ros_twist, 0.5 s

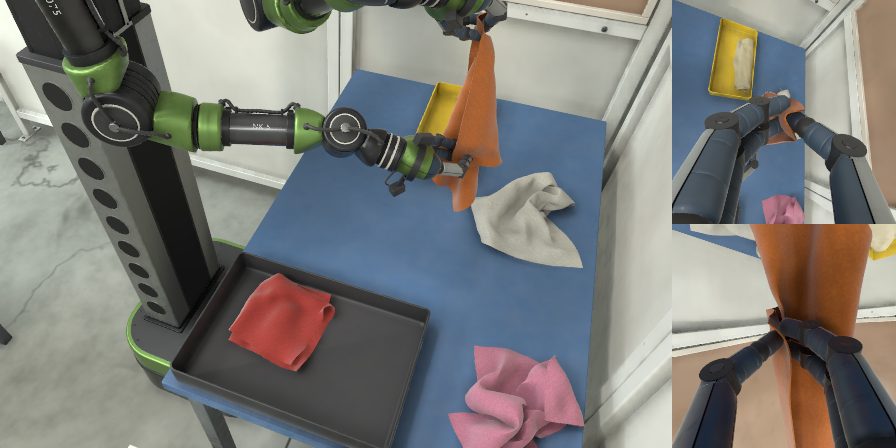R 622 48 239, 59 71 -38, -77 64 0, 0, tips 0 -9 146, 12 5 148, -12 5 148. L 602 64 480, 26 68 -68, 94 -1 35, 0, tips 0 6 145, 12 -3 146, -12 -4 148. Base. Camera 682 -713 892, -24 61 -75, 93 37 0

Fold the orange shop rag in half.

right_twist: {linear: {x: -0.001, y: 0.000, z: 0.001}, angular: {x: 0.00, y: 0.00, z: 0.00}}
right_gripper: {position: 0.000}
right_thumb: {thumb_x: 0.000, thumb_y: 0.037, thumb_z: -0.026}
right_index: {index_x: 0.000, index_y: -0.030, index_z: -0.019}
right_middle: {middle_x: 0.000, middle_y: -0.032, middle_z: -0.020}
left_twist: {linear: {x: 0.000, y: 0.000, z: 0.000}, angular: {x: 0.00, y: 0.00, z: 0.00}}
left_gripper: {position: 0.000}
left_thumb: {thumb_x: 0.000, thumb_y: 0.000, thumb_z: 0.000}
left_index: {index_x: 0.000, index_y: 0.000, index_z: 0.000}
left_middle: {middle_x: 0.000, middle_y: 0.000, middle_z: 0.000}
cmd_vel: {linear: {x: 0.000, y: 0.000}, angular: {z: 0.000}}
